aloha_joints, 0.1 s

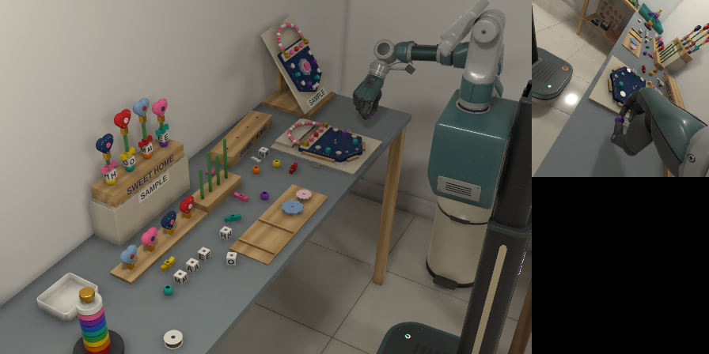R joints 53 84 -61 88 124 -76 -85, 428 -407 56, 0 0 -100, 18 98 0, 5, tips 18 32 106, 18 60 108, 7 44 66, -10 41 59, -21 41 53. Torso joints 621. Base. Camera -147 1460 1155, 38 -73 -57, -89 -46 0
[0.920, 1.475, -1.058, 1.532, 2.163, -1.325, -1.479, 0.05, 0.018, 0.032, 0.106, 0.018, 0.060, 0.108, 0.007, 0.044, 0.066, -0.010, 0.041, 0.059, -0.021, 0.041, 0.053, 0.621, 0.000, 0.000, 0.000]

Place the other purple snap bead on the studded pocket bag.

[0.944, 1.414, -1.063, 1.643, 2.112, -1.332, -1.439, 0.02, 0.018, 0.034, 0.105, 0.019, 0.056, 0.106, 0.007, 0.044, 0.066, -0.010, 0.042, 0.059, -0.021, 0.041, 0.053, 0.622, 0.000, 0.000, 0.000]
